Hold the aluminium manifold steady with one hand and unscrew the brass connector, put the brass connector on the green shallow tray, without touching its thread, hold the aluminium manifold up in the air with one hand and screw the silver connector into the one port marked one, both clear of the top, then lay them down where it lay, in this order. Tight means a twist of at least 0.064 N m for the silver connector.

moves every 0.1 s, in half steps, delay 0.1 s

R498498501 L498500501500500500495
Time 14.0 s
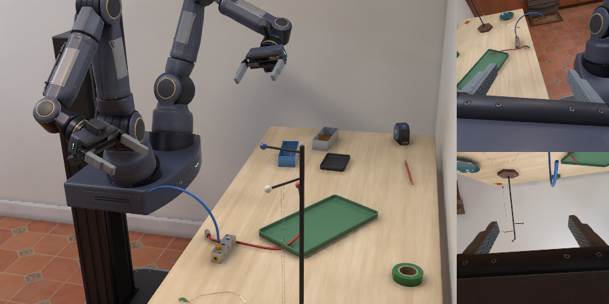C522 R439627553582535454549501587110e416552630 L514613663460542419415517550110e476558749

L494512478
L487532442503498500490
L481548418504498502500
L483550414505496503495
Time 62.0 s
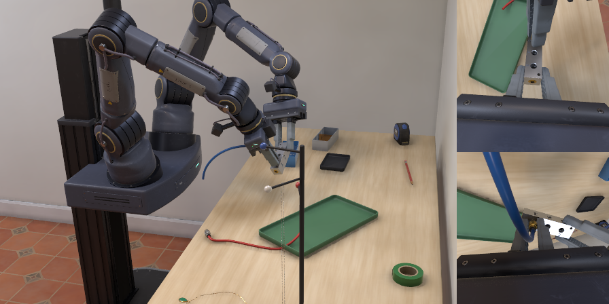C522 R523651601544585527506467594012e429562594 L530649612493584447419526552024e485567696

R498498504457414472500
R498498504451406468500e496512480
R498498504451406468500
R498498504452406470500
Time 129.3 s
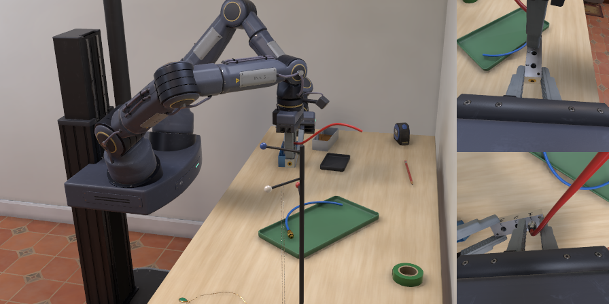C522 R535653616501600500476500403020e465591580 L537657630482552417402500521024e506573718

R497500503497396500500
R498500501499394498500e509524489
R498498501500396500500
R498498501498394501500e511528491
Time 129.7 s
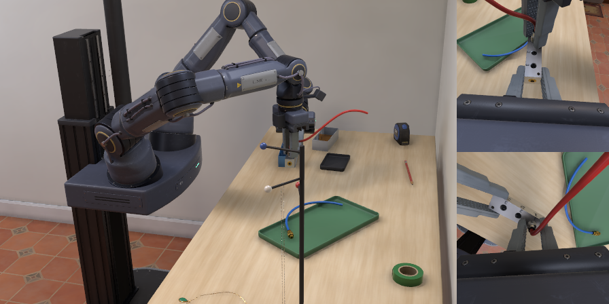C522 R535653616501600500550500413020e466595577 L537657630482552417402500521024e506573718

R498498501497394500500
R498500501499396498500
R497498503500406500500e509522492
R497498503500442500500
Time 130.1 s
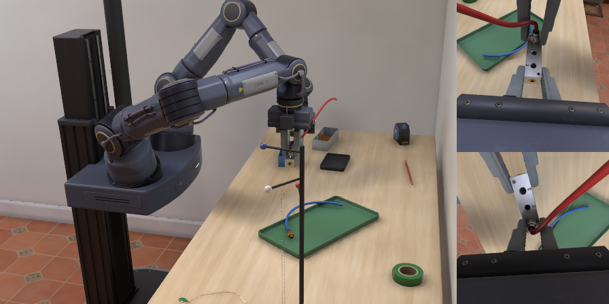C522 R535653616501600500596499473020e468600575 L537657630482552417402500521024e506573718

hold
R498500501
hold
hold
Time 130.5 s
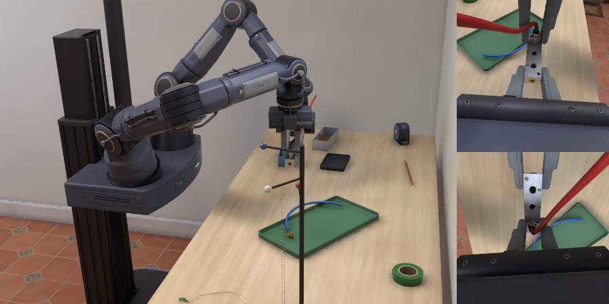C522 R535653616501600500599499489020e468602574 L537657630482552417402500521024e506573718

R498498501500500500480
hold
hold
hold
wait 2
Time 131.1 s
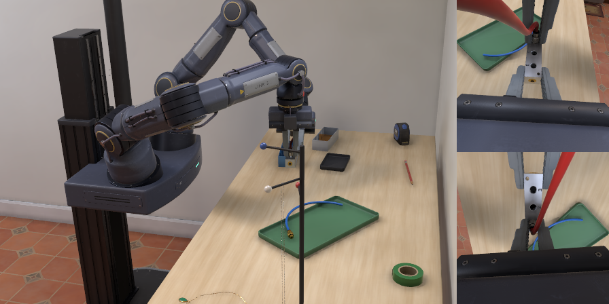C522 R535653616501600500599500489012e468602574 L538657630482552417402500521024e506573718

hold
R498498501500526500500
R498498501500568500500
R498498501500596500500e495484507
R498498501499604498500
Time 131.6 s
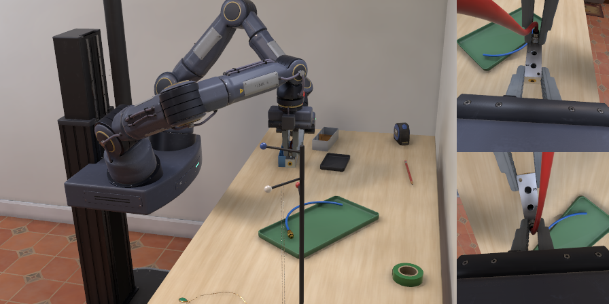C522 R535653616500600500594500467012e468600575 L538657630482552417402500521024e506573718

R500498500500602500500e497482508
R500498500500604500500
R500500500500604500500e495482510
R498498501502606499500
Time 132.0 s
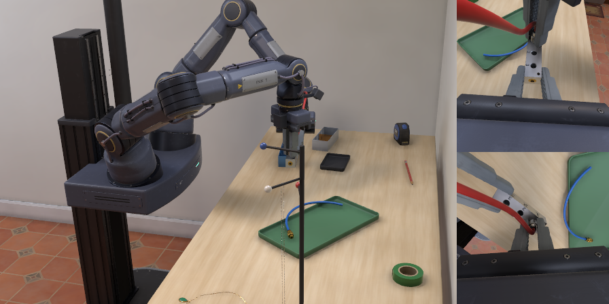C522 R535653616500600500545500411012e467596577 L538657629483552417402500520024e506573718

R498498501502604499500e495482510
R498498501500606500500
R500498500500604500500
R500498500502604499500e495482512
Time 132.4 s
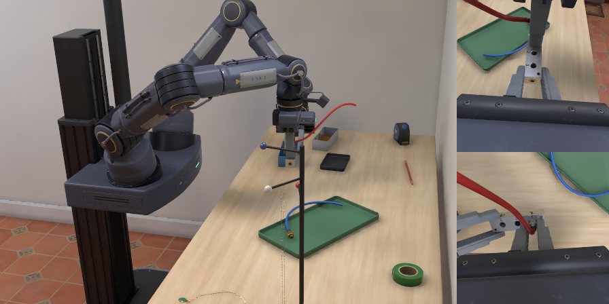C522 R535654616500600500469500405012e465591580 L538657629482552417402500520024e506573718

R500498500502604499500
R499498498500604500500e496484511
R500498500499606498500
R500498500500606497500
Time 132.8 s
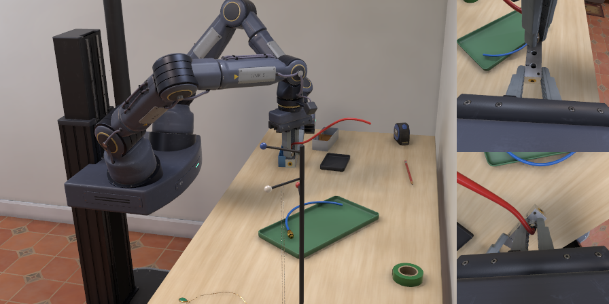C522 R535654616500600500412500452012e464587583 L538657629482552417402500520024e505573718

R499498498502604499500e495482515
R499498498502604499500
R499498498500606500500e498484515
R499498498499606498500
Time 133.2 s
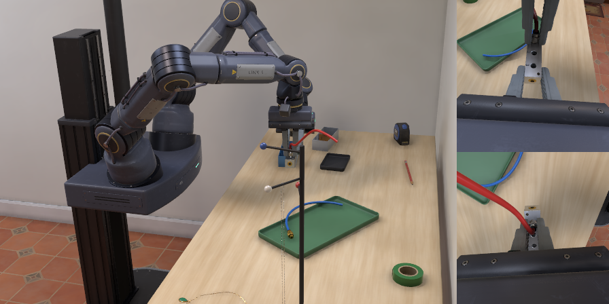C522 R535654616500600501404500527012e463582586 L537657629482552417402500521024e506573718

R500498500499578498500
R499498498500536500500
hold
R499500498
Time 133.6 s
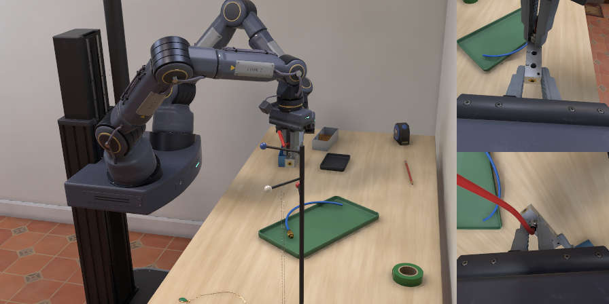C522 R535653616500600500432500573012e462579589 L537657629482552417402500521024e506573718

R497500500499500498510
R497498500499500498508
hold
hold
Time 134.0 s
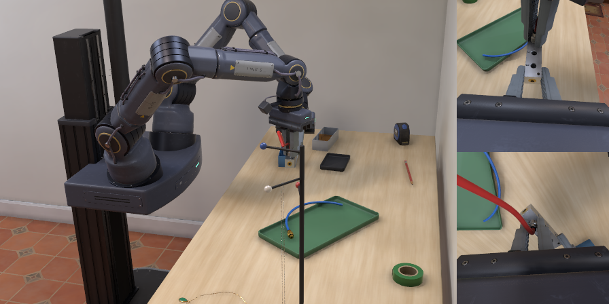C522 R535654616501600500432500574012e462579589 L537657629482552417402500521024e506573718

hold
R498500501500472500500e505512490
R498500501500432500500
R498500501500406500500
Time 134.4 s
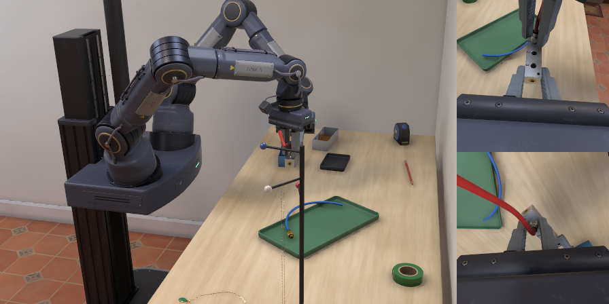C522 R535654616501600500427501568020e462580588 L537657630482552417402500521024e506573718

R498498501498398501500e508522482
R498498501497394500500
R498498501499396498500e507524481
R497498503500394500500
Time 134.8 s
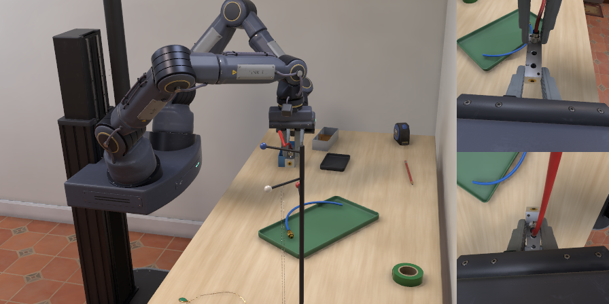C522 R535654616501600500400501502020e463583585 L538657630482552417402500521024e506573718

R497500500498396501500
R498500501498396501500e509526486
R498500501500396500500
R498498501500396500500e508526485
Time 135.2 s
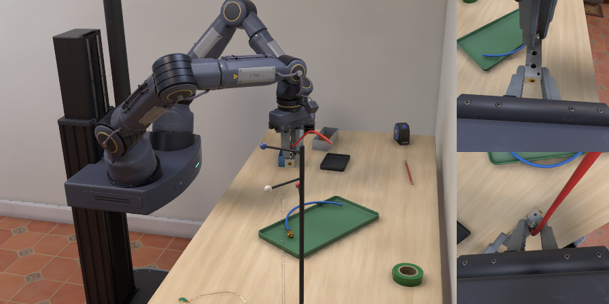C522 R535654616501600500427500432020e464588581 L537657630482552417402500521024e506573718

R498498501500396500500
R498498501498398501500e511526488
R498500501497396500500
R498500501499396498500
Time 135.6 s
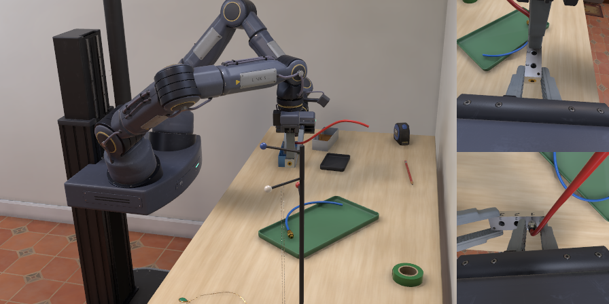C522 R535653616500600500496500400020e466593578 L537657630482552417402500521024e506573718

R498498501500394500500e509526489
R498498501498396501500
R498500501499396498500e511526491
R497498503499396498500
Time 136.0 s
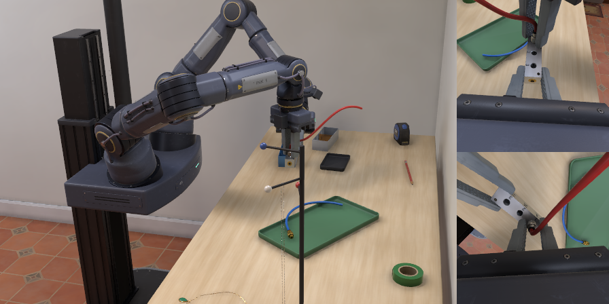C522 R535654616500600500566500425020e467598576 L537657630482552417402500521024e506573718

R497498500500396500500e509524492
R498498501498422501500
R498500501500464500500
R497500503499492498500
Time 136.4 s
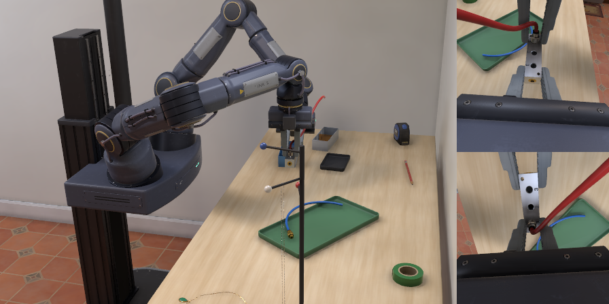C522 R535654616500600500599500485020e468602575 L537657630482552417402500521024e506573718

hold
R498498501500500500500
R500498500500500500480
hold
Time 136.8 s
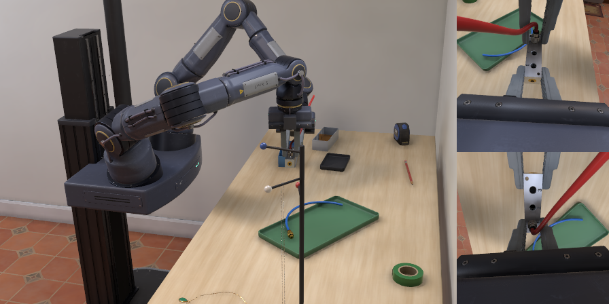C522 R535654616501600500599499489020e468602574 L537657630482552417402500521024e506573718

R498498501
hold
hold
hold
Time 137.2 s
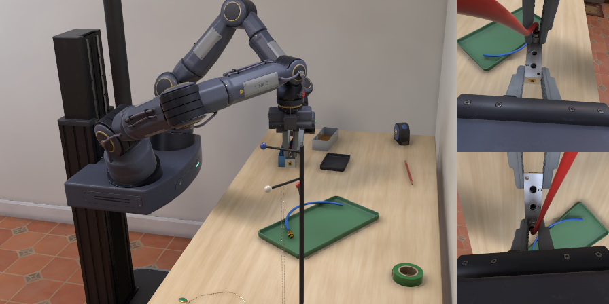C522 R535654616501600500599499489012e468602575 L538657630482552417402500521024e506573718

R498498501500520500500
R498498501500560500500e498494504
R498498501500590500500
R498498501502604499500e495482507
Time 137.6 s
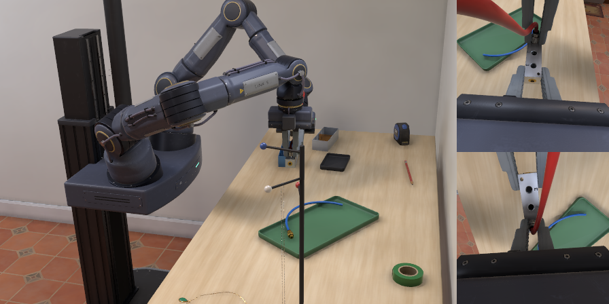C522 R535654616500600500595500470012e468601575 L538657630482552417402500521024e506573718

R498498501502604499500
R498498501502604499500e497482508
R501498502500604500500
R501498502500604500500
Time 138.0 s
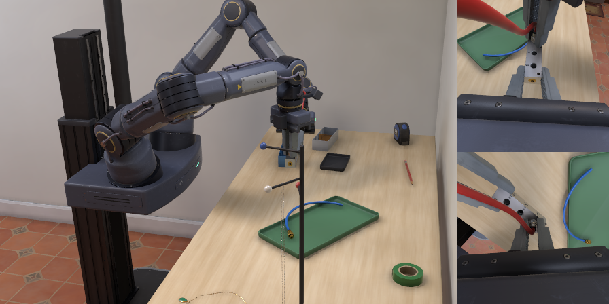C522 R535654616501600500548500412012e466596577 L538657629482552417402500520024e506573718

R500498500502606499500e495480510
R498498501502604499500
R499498498500606500500e495482512
R500498500500604500500
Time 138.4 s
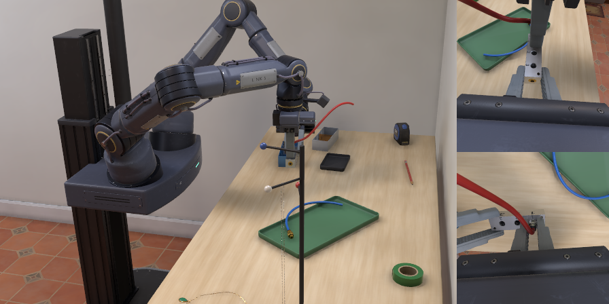C522 R535654616500600500473500404012e465591579 L538657629483552417402500520024e506573718

R500498500499606498500e496482514
R500498500499606498500
R499498498502604499500
R499498498502604499500e496480514
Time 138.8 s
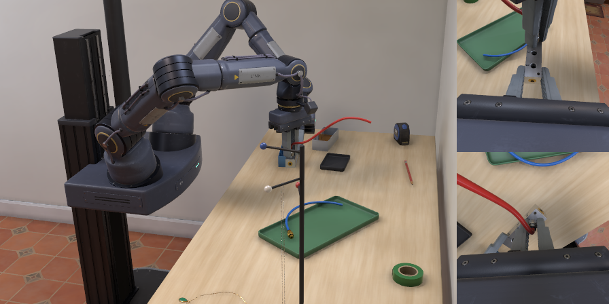C522 R535654616500600500414500450012e464587582 L538657629483552417402500520024e505573718

R499498498499604498500
R499498498499606498500e498484515
R499498498500604500500
R499498498500606500500
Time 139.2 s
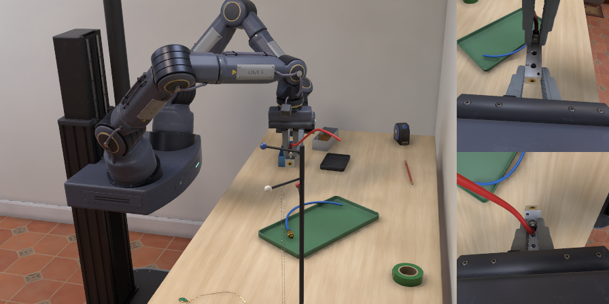C522 R535654616501600500403501523012e463583586 L537657629482552416402500521024e506573718

R499498498500584500500
R499498498500544500500
R499498498
hold
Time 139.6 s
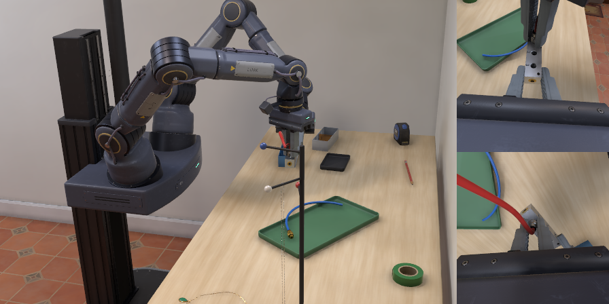C522 R535654616500600500432500573012e462579589 L537657629482552417402500521024e505573718

hold
R499498498499500498510
R499498498499500498507
hold
R499498498500498500500
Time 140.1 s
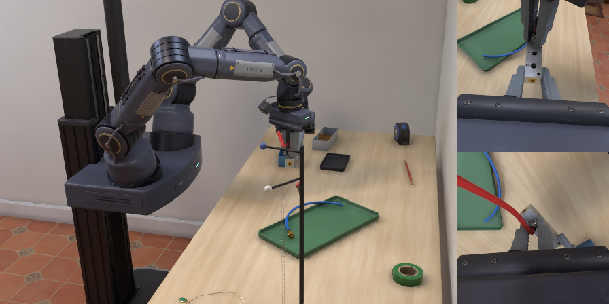C522 R535654616501600500433501574012e462579589 L537657629482552417402500521024e506573718

hold
hold
R497500503500480500500e505510490
R497500503500440500500
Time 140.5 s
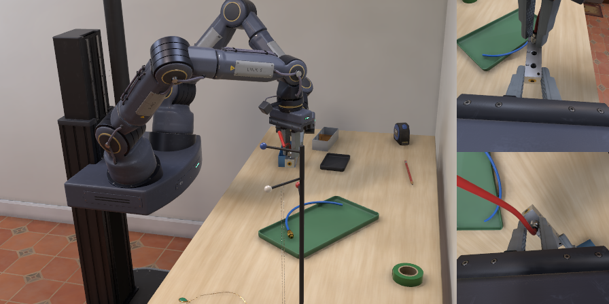C522 R535654616501600500432500574019e462579589 L537657630482552417402500521024e506573718

R498500501500408500500
R498498501500398500500e507522481
R498498501499396498500
R497498500497396500500e508524482
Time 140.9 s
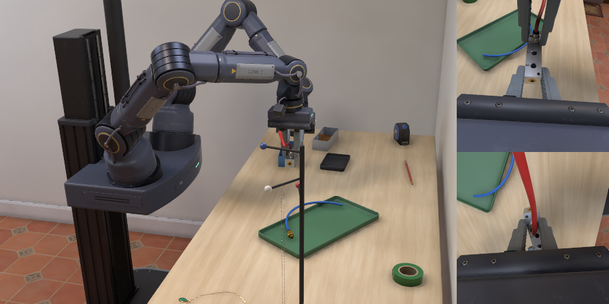C522 R535654616501600501403500525019e463582586 L537657630482552417402500521024e506573718

R497500503498394501500
R498500501500396500500
R498498501500396500500e508524485
R498498501497396500500
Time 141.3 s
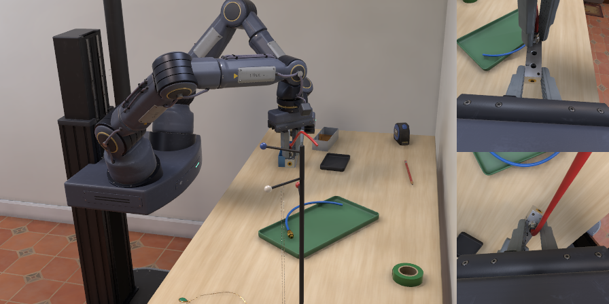C522 R535654616501600500413501450019e464587582 L538657630482552417402500521024e506573718

R498498501499396498500e509526486
R498500501500396500500
R497500500498394501500e509528486
R498498501498394501500
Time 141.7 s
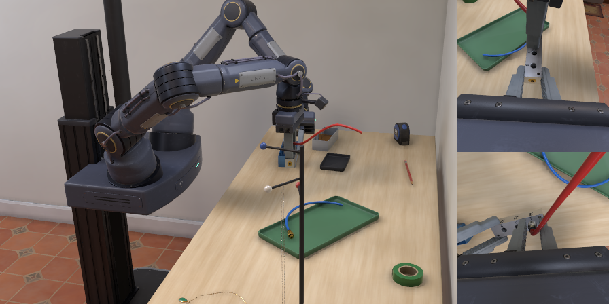C522 R535654616501600500472501404019e465592579 L537657630482552417402500521024e506573718

R498498501498396501500
R498498501499396498500e509526489
R498498501499396498500
R498500501500396500500
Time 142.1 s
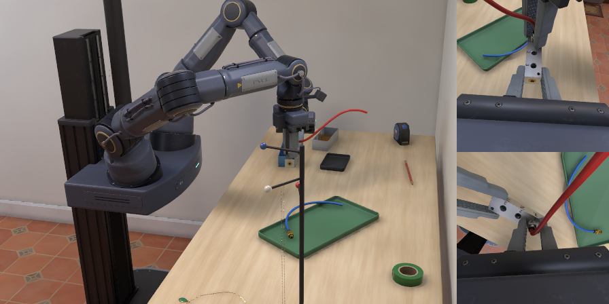C522 R535654616501600500548500412019e467596577 L537657630482552417402500521024e506573718

R498498501498394501500e512526492
R498498501497396500500
R498500501500414500500
R497500503500454500500
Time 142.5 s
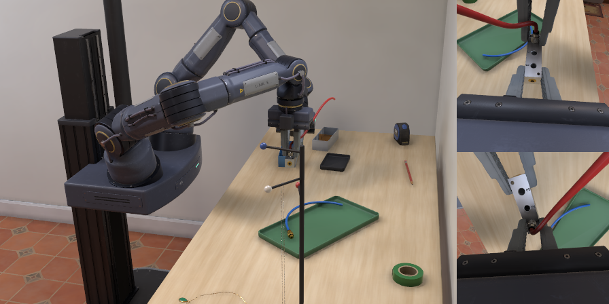C522 R535654616501600500595499470019e468601575 L537657630482552417402500521024e506573718

hold
R498498501
hold
R498498501500502500480
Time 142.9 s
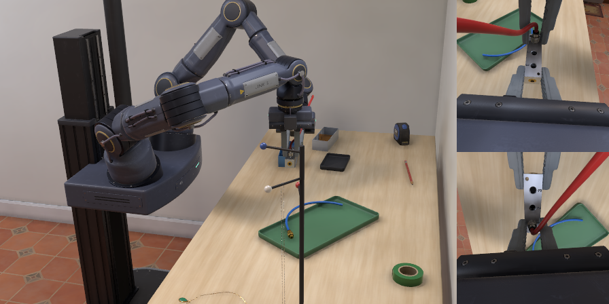C522 R535654616501600500599499490019e468602575 L537657630482552417402500521024e506573718

hold
hold
hold
hold
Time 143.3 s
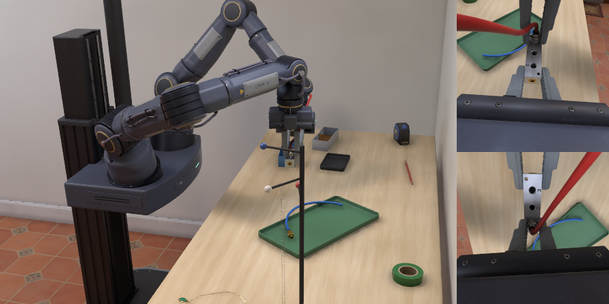C522 R535654616500600500599500489013e468602575 L538657630482552417402500521024e506573718

hold
R498498501500518500500
R498498501500558500500e498496501
R498498501500592497500
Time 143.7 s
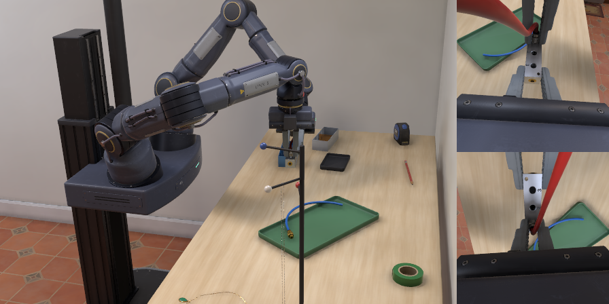C522 R535654616500600500599500484012e468601575 L538657630482552417402500521024e506573718

R500498500500602497500e495482507
R500498500500602500500
R500498500500604500500e495482510
R498498501500606500500
